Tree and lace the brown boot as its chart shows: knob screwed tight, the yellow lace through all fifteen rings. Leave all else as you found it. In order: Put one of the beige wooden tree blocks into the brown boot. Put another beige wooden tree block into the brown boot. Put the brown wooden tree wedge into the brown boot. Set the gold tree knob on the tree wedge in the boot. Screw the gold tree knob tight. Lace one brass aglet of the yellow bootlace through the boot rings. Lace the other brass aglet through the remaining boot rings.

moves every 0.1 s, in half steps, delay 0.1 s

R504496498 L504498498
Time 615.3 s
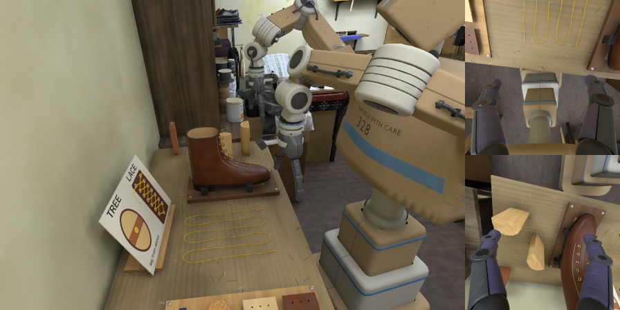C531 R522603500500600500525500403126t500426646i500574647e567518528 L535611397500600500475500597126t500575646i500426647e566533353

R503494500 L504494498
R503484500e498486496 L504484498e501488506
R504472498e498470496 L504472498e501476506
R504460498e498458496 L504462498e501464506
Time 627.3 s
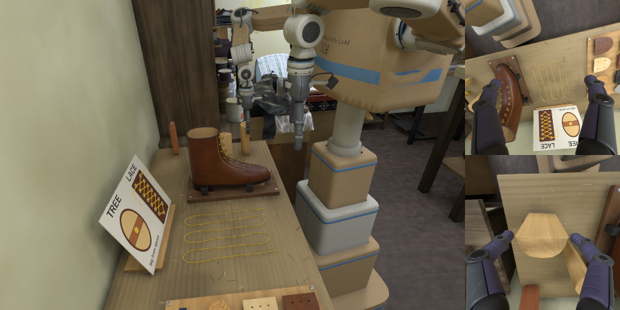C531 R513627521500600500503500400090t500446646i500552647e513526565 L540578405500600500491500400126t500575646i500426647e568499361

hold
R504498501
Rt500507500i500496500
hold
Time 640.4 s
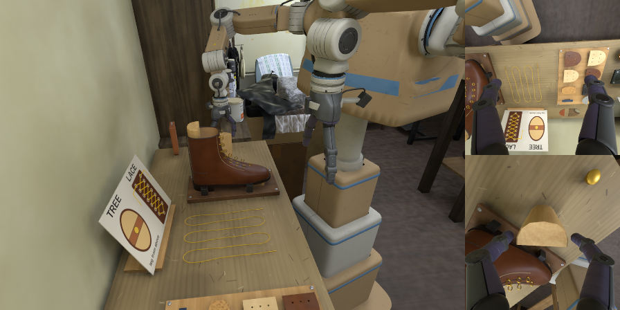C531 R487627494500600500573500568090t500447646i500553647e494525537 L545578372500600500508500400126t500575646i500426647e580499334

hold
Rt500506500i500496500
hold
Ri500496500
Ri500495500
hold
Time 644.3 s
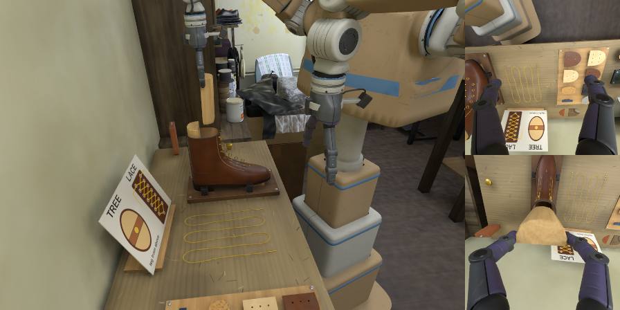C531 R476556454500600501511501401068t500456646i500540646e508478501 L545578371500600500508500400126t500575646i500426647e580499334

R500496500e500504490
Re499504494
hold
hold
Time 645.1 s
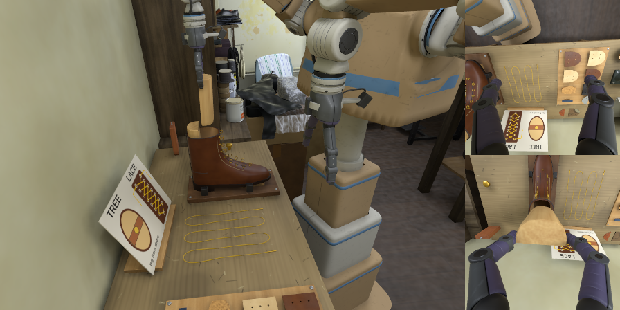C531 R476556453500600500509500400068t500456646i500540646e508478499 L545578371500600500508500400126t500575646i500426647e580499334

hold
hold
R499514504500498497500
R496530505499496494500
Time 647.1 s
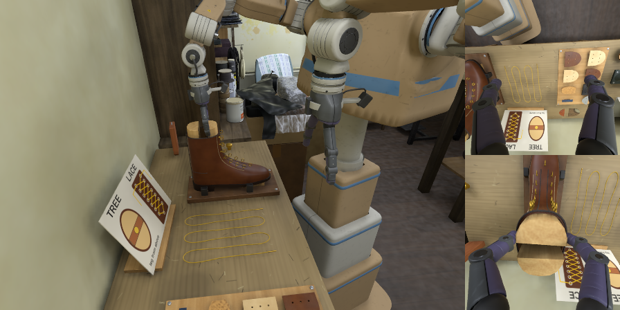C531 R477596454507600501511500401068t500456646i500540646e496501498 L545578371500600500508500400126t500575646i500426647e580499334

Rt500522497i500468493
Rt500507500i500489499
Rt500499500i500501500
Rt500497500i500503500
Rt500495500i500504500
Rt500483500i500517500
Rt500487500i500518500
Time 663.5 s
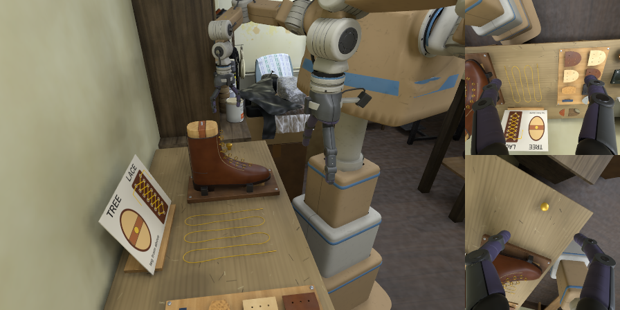C531 R491610527501600500583499555101t500441646i500558647e514514569 L545578372500600500508500400126t500575646i500426647e580499334

R507624517500434503500e485562487 Le499498502
R505602513500446503500e489558485
R506578509499460504500e492544487
R505552506499472504500e496528492
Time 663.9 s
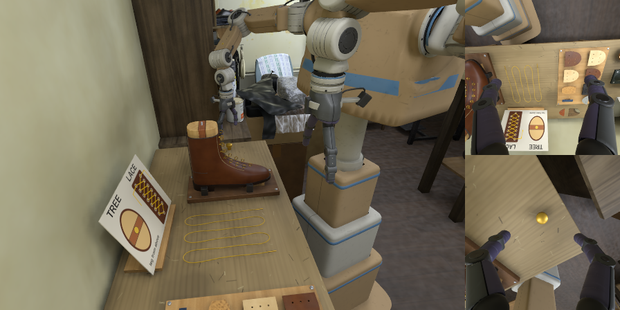C531 R492635531501600500551499586101t500441646i500558647e511527566 L545578372500600500508500400126t500575646i500426647e580499334

R505524504499486502500
R504508501
hold
hold
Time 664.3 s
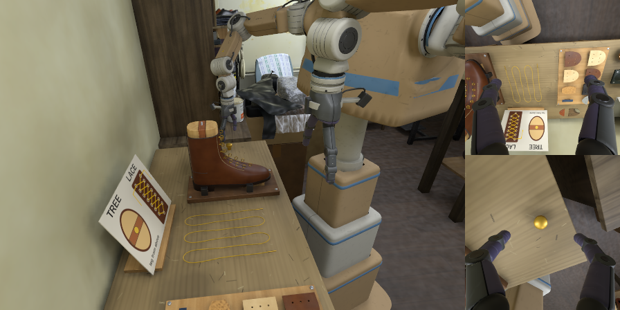C531 R492640531500600500543500590101t500441646i500558647e511531565 L545578372500600500508500400126t500575646i500426647e580499334

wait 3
R502496497
hold
R502496497502498501500
hold
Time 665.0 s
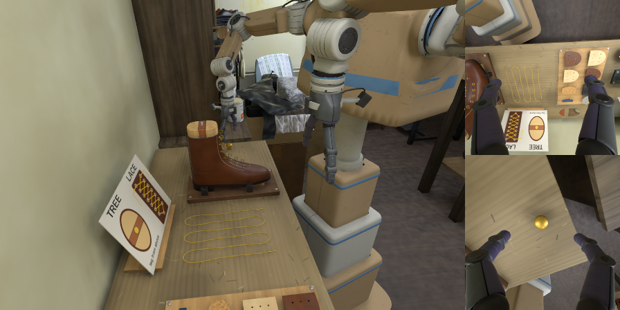C531 R492640531500600500543500590101t500441646i500558647e511531565 L545578372500600500508500400126t500575646i500426647e580499334

R503496500500500500500
R503500500t500505500i500495500
R503516500t500511500i500489500
R501534498t500511500i500489500
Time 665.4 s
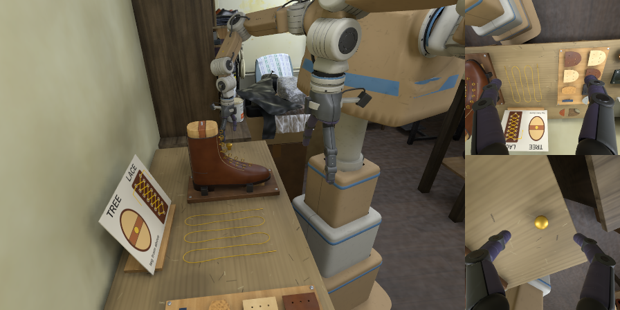C531 R492641531500600500543500590096t500443646i500556647e510531565 L545578372500600500508500400126t500575646i500426647e580499334

R500546497t500508500i500488500
R498552499t500505500i500488500
R500544500t500504500i500488500
R501528498t500505500i500488500
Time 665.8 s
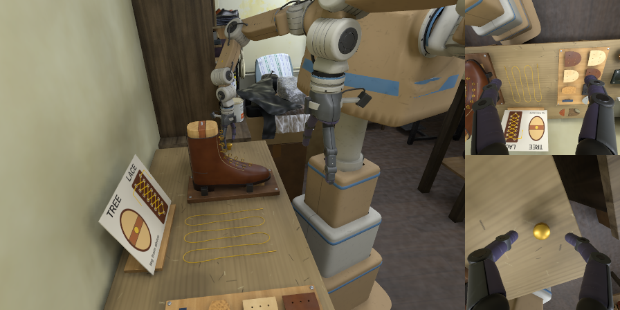C531 R491652531500600500543500590072t500454646i500542647e508537560 L545578372500600500508500400126t500575646i500426647e580499334

R502514497t500507500i500495500
R503502500500500500500t500508500i500495500
Rt500503500i500499500
Rt500507499i500485497
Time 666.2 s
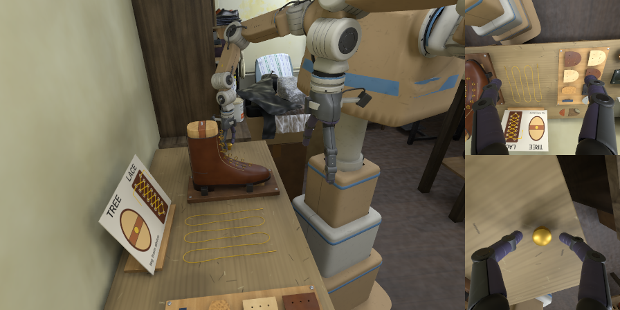C531 R491655531500600500543500591056t500462646i500534647e507539558 L545578372500600500508500400126t500575646i500426647e580499334

Rt500505500i500497500
hold
Ri500500501
Rt500505500i500496500
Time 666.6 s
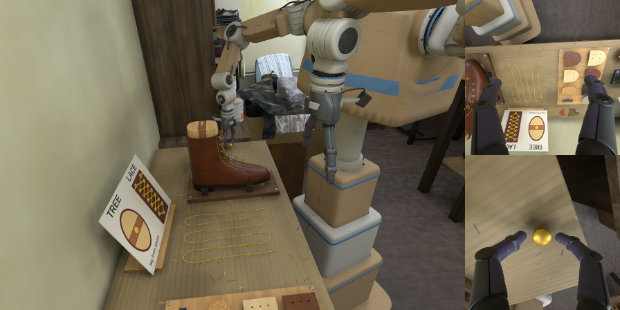C531 R491655531500600500543500590045t500467646i500529647e507539558 L545578372500600500508500400126t500575646i500426647e580499334

Ri500495500
Rt500505500i500495500
Rt500505500i500495500
Rt500505500i500495500
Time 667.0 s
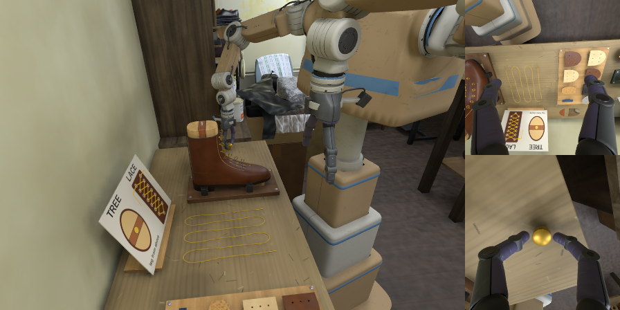C531 R491655531500600500543500590035t500472646i500524647e507539558 L545578372500600500508500400126t500575646i500426647e580499334

Rt500505500i500495500
Rt500505500i500495500
Rt500505500i500499500
Rt500508498i500488496
Rt500519492i500471486
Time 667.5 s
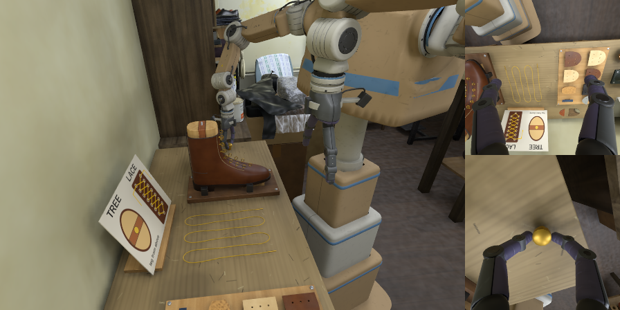C531 R491655531500600500543500590027t500477646i500521647e507539558 L545578372500600500508500400126t500575646i500426647e580499334

Rt500529485i500457474
Rt500530484i500457473
Rt500530485i500456473
hold
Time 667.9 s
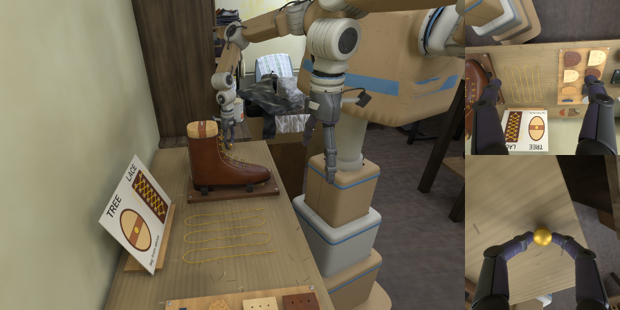C531 R491655531500600500543500590023t500480645i500519646e507539558 L545578372500600500508500400126t500575646i500426647e580499334

hold
R501474498
R501450496500498500500
R497422483500486500500
R495400467500472500500
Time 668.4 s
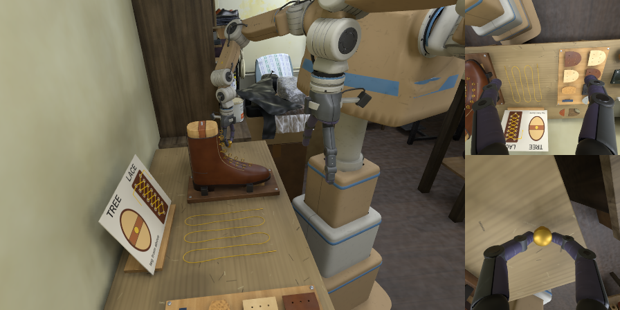C531 R491650530500600500542500591023t500480645i500519646e508536560 L545578372500600500508500400126t500575646i500426647e580499334

R491386447500458500500e490450497
R488382435500448500500e478450479
R486380431501444498500e470450466
R486382431501442498500e470446459
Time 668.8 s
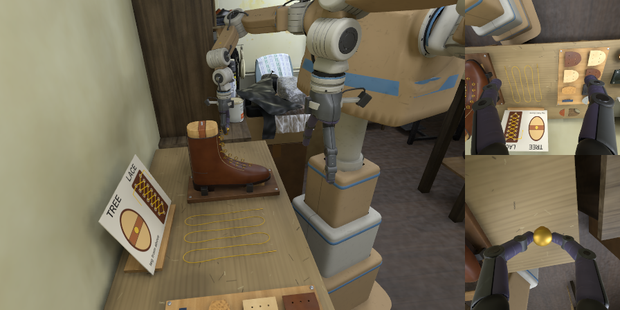C531 R488627520499600499514501599023t500480645i500519646e507526561 L545578372500600500508500400126t500575646i500426647e580499334

R486378426501440498500e469440451
R486384423501442498500e470424439
R483390417501440498500e472414423
R480396404500438500500e476412406
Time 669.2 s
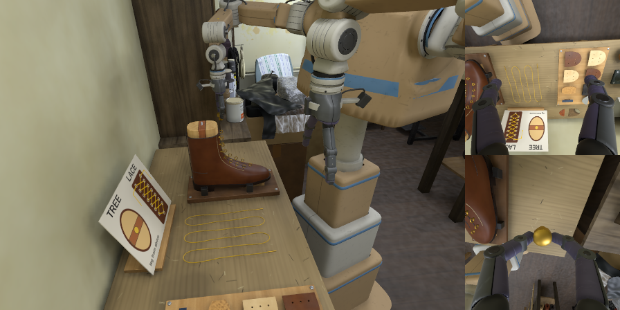C531 R485603505500600499471501596023t500480645i500519646e501513552 L545578372500600500508500400126t500575646i500426647e580499334

R478412393500438500500e484418392
R476428386500440500500e490436384
R475442381500442500500e494456378
R476454379500444500500
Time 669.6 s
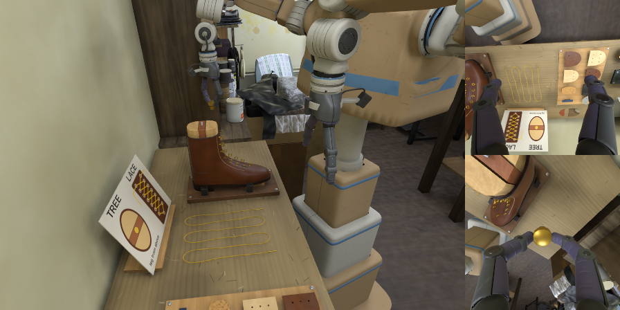C531 R479584482500600500431500572023t500480645i500519646e497495530 L545578372500600500508500400126t500575646i500426647e580499334

R478462390499450502500
R482470408499458502500
R488478437497470500500
R496486465497484500500
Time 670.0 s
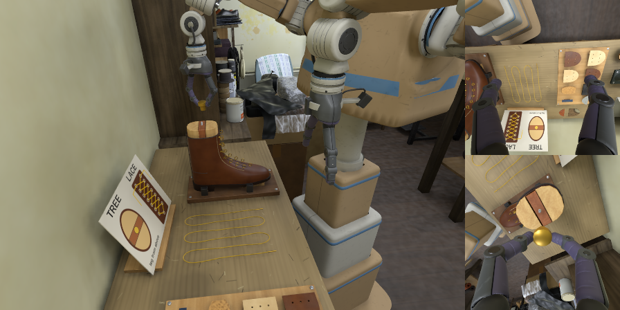C531 R474576459500600501409500542023t500480645i500519646e499490505 L545578371500600500508500400126t500575646i500426647e580499334

R499492487499492502500
hold
hold
hold
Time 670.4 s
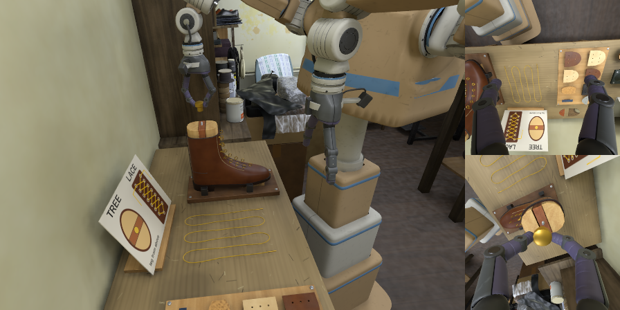C531 R473574453500600500406500534023t500480645i500519646e500490500 L545578372500600500508500400126t500575646i500426647e580499334

hold
hold
R502498504
hold
R504498505
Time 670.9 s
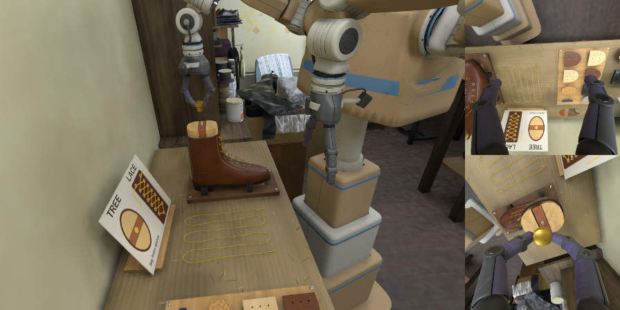C531 R472574454500600500406500534023t500480645i500519646e500490500 L545578371500600500508500400126t500575646i500426647e580499334

hold
hold
hold
R503516502
R503536502
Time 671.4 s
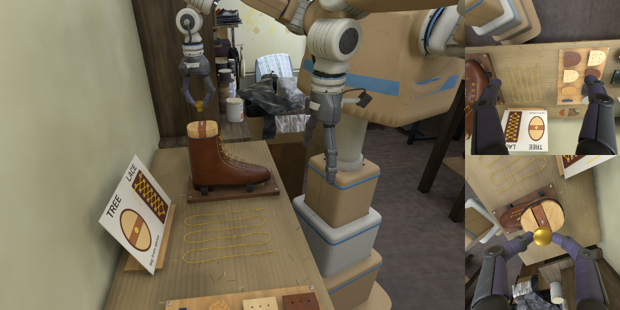C531 R473574454500600500406500534023t500480645i500519646e500490501 L545578371500600500508500400126t500575646i500426647e580499334

R503542502
R503536502500502500500
R503530502
R503524502500500500500
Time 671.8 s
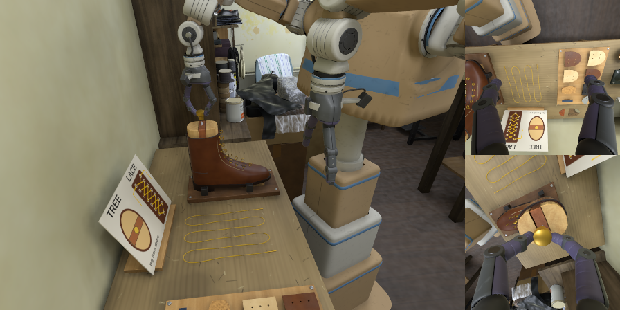C531 R473583454500600500406500535023t500480645i500519646e498495500 L545578371500600500508500400126t500575646i500426647e580499334

R503512502
hold
hold
R503500502500538500500
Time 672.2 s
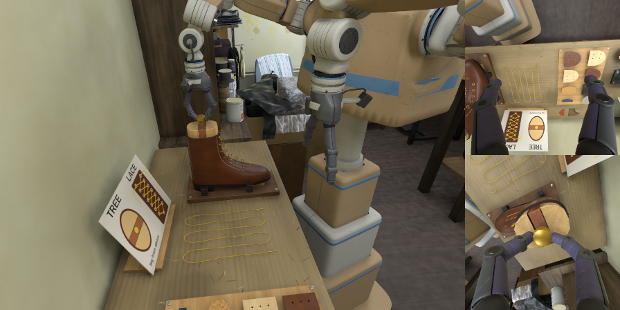C531 R472586454500600500406500535023t500480645i500519646e497497500 L545578372500600500508500400126t500575646i500426647e580499334

R504500501500578500500
R504500501500600500500
R504500501500608500500e497512493
R503500502500610500500
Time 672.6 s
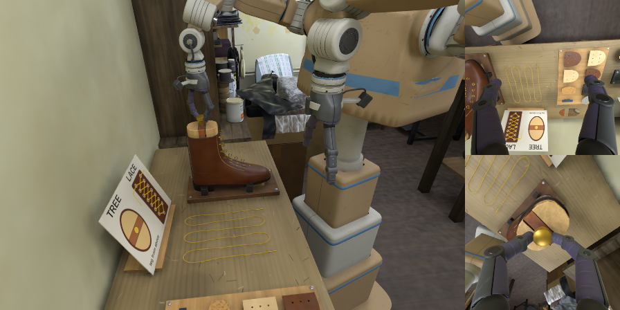C531 R473586454500600500433500574023t500480645i500519646e496499500 L545578371500600500508500400126t500575646i500426647e580499334

R502500501500610500500e500504493
R502500501500612500500e503498490
R503500500500610500500
R502500501500610500500e500504493
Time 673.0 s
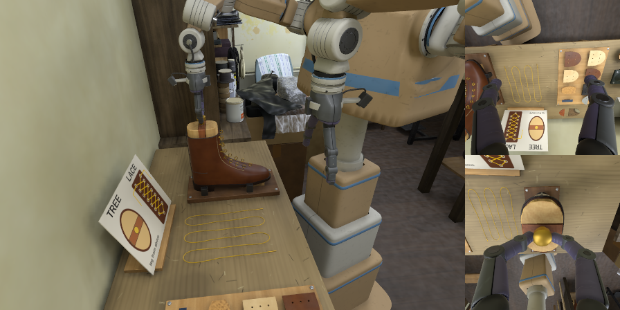C531 R473586454500600500508500600023t500480645i500519646e496499500 L545578371500600500508500400126t500575646i500426647e580499334

R502500501500608500500
R502498501500610500500e501504496
R502500501500614500500e501504496
R502500501500610500500e501502496
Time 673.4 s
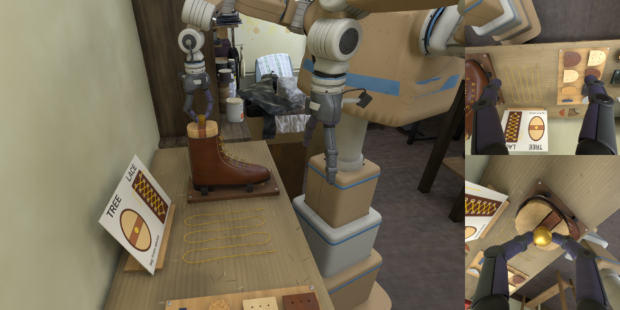C531 R473586453501600500579499562023t500480645i500519646e496500500 L545578371500600500508500400126t500575646i500426647e580499334

R502498501500612500500e502500494
R500498503502610501500
R500498503502610501500e500504493
R500500503499612502500e501498496
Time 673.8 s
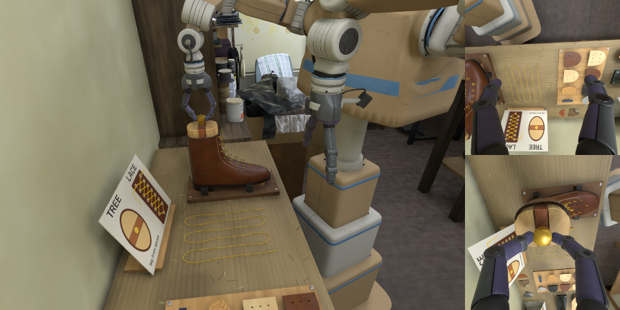C531 R472586453501600500599499485023t500480645i500519646e496500499 L545578371500600500508500400126t500575646i500426647e580499334

R500500503499610502500e501500496
R500498503500610500500e500504493
R500498503500610500500e499506494
R502498504502612501500e500502493
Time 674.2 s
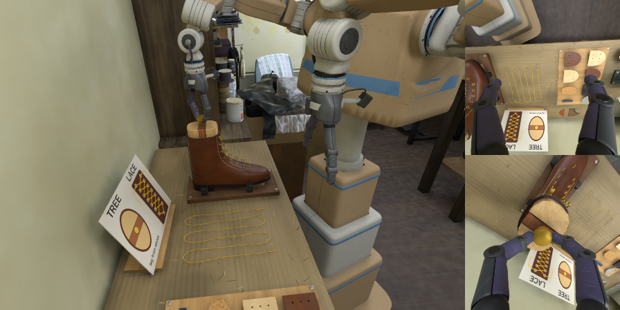C531 R472586454501600500556500417023t500480645i500519646e496500500 L545578372500600500508500400126t500575646i500426647e580499334

R502498504502610501500e500504493
R502498504500610500500e501502496
R502498504500610500500e501502496
R505498504500608500500e499504494
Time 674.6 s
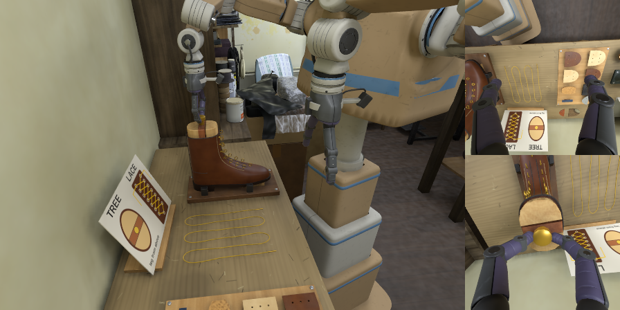C531 R472586454500600500475500403023t500480645i500519646e496500500 L545578371500600500508500400126t500575646i500426647e580499334

R505498504500608500500e501500496
R505498504500602500500
R503498502500590500500
R503498502500556500500
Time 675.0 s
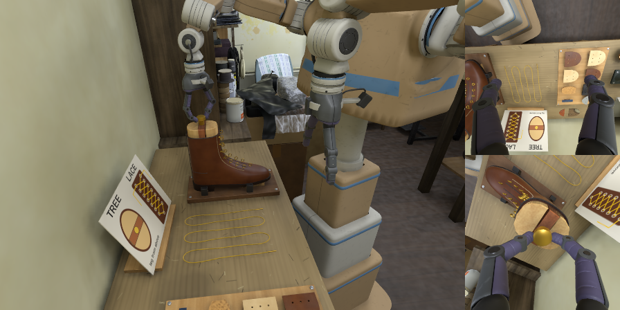C531 R472586454500600500414500450023t500480645i500519646e496500501 L545578371500600500508500400126t500575646i500426647e580499334

hold
hold
R503498502
Rt500522490i500464481
Rt500508498i500487496
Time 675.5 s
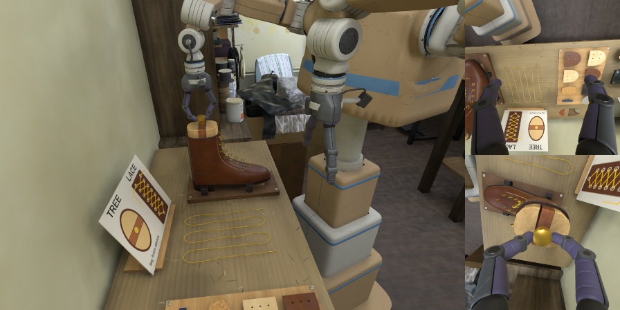C531 R472586454500600500404500472023t500480645i500519646e495502501 L545578371500600500508500400126t500575646i500426647e580499334

Rt500499500i500501500
Rt500497500i500503500
Rt500496500i500505500
Rt500492500i500508500
Ri500508500
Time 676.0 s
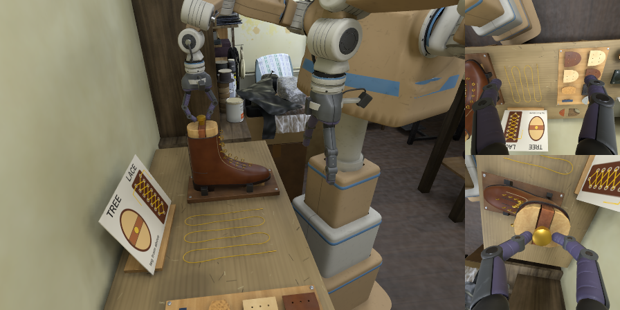C531 R472586454500600500404500472031t500475646i500523646e495502501 L545578371500600500508500400126t500575646i500426647e580499334

R503498502t500497500i500505500
R503498502500494500500
R502498501500462500500e505490489
R502498501500426500500
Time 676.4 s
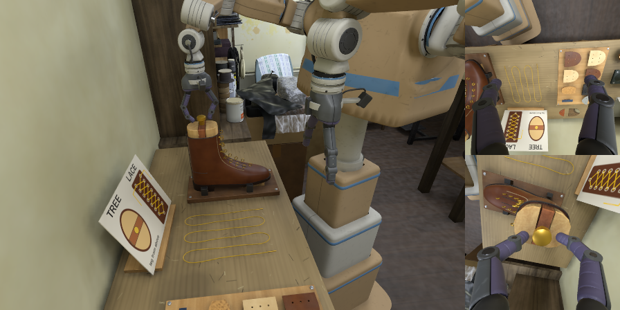C531 R472587454500600500406500467041t500471646i500529646e495502501 L545578372500600500508500400126t500575646i500426647e580499334

R502498501500404500500
R504498501500394500500
R504496501500392500500e511480488
R503498502500392500500
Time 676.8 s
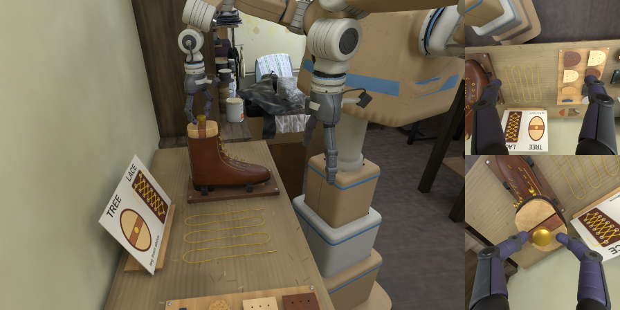C531 R472587454500600500452501412041t500471646i500529646e497498500 L545578371500600500508500400126t500575646i500426647e580499334

R502498501498392499500e504494491
R503498502498394499500e499506494
R504498501500392500500
R504498501500390500500e500504493
